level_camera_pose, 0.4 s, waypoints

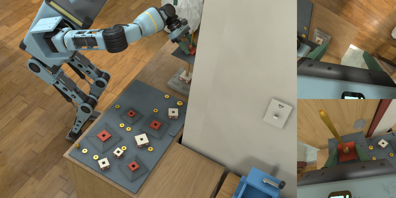R 228 1138 1326, 60 68 -41, -56 0 -83, 53. L 172 1013 1580, 0 100 0, 29 0 96, 110. Base. Camera 2143, 2 75 66, 100 -2 0
R557784582560568459444500417053 L543753645500600500529500596110 B500500500

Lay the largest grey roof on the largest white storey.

R557809582560568459444500417044
